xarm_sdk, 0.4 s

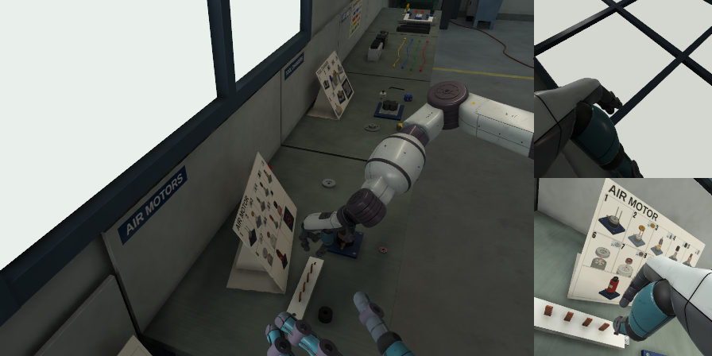R 729 -104 122, 10 0 -100, 98 -19 10, 8, tips 21 38 153, 23 79 155, 9 54 93. L 569 454 601, 79 -59 17, -50 -77 -39, 119, tips 21 14 152, 30 -130 154, 6 -130 154. Base. Camera 525 738 1003, 32 -75 -58, -93 -37 -2
right.set_servo_cartesian([729.0, -104.2, 122.0, 174.5, -1.2, 79.1])
right.set_gripper_position(60)
right.move_thumb(21.3, 37.9, 153.3)
right.move_index(23.3, 79.0, 155.4)
right.move_middle(8.7, 54.4, 92.8)
left.set_servo_cartesian([569.3, 453.9, 601.0, -66.1, -64.7, -148.9])
left.set_gripper_position(850)
left.move_thumb(21.4, 13.5, 151.9)
left.move_index(29.9, -129.6, 153.6)
left.move_middle(5.8, -130.1, 154.5)
base.move(0.0, 0.0, 0.0)

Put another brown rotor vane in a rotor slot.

right.set_servo_cartesian([728.6, -103.8, 86.7, 174.9, -1.1, 78.6])
right.set_gripper_position(63)
right.move_thumb(21.4, 38.2, 153.3)
right.move_index(23.3, 79.7, 155.2)
right.move_middle(8.7, 54.4, 93.0)
left.set_servo_cartesian([570.0, 454.5, 600.9, -66.0, -64.7, -148.9])
base.move(0.0, -0.1, 0.0)
